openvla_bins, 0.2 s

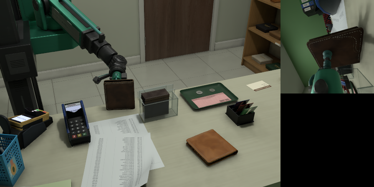R -93 -19 1188, 3 56 -83, 6 82 56, 0. Camera 696, -3 -85 -53

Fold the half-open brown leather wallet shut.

128 128 128 128 128 128 255
